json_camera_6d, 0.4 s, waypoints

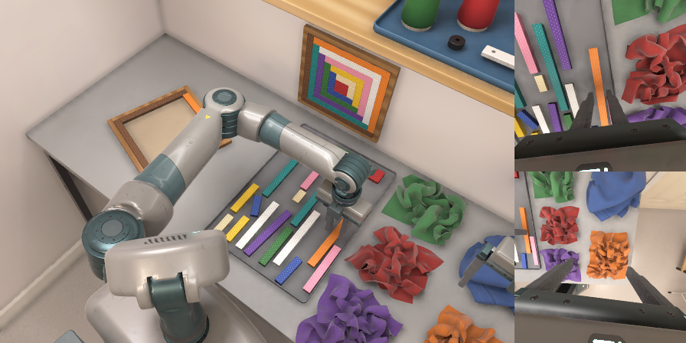R 459 253 912, 1 59 81, 72 56 -41, 128. L 209 155 1268, 1 58 81, 77 51 -37, 31. Camera 1172, -1 -59 -81
{"right": {"position": [0.459, 0.253, 0.912], "rotation": [0.697, -0.583, 0.417, 0.717, 0.562, -0.413], "gripper": 0.128}, "left": {"position": [0.209, 0.155, 1.268], "rotation": [0.633, -0.631, 0.449, 0.774, 0.511, -0.374], "gripper": 0.031}}

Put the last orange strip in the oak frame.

{"right": {"position": [0.459, 0.253, 0.912], "rotation": [0.697, -0.583, 0.417, 0.717, 0.562, -0.412], "gripper": 0.128}, "left": {"position": [0.209, 0.170, 1.291], "rotation": [0.632, -0.630, 0.451, 0.775, 0.509, -0.374], "gripper": 0.031}}
